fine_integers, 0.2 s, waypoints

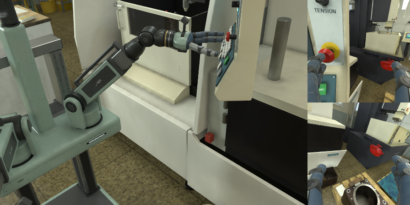R 657 -199 1090, 64 74 -20, 76 -57 32, 126, tips 0 -75 146, 12 74 147, -12 74 147. L 567 459 1344, 86 50 -7, 51 -86 -1, 126, tips 0 75 145, 12 -74 147, -12 -74 147. Camera 1135 -311 1731, -64 54 -54, 67 74 -6
65717,-19929,108991,-18277,-12346,-17392,12610,0,-7487,14559,1152,7361,14675,-1152,7361,14675,56732,45947,134365,-19979,-5348,-18551,12610,0,7513,14545,1151,-7403,14656,-1151,-7403,14656

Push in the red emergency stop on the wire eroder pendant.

65737,-19924,108980,-18280,-12349,-17394,12610,0,-7487,14560,1152,7360,14675,-1151,7360,14675,58052,46863,134399,-19971,-5353,-18552,12610,0,7515,14544,1152,-7410,14652,-1151,-7410,14652
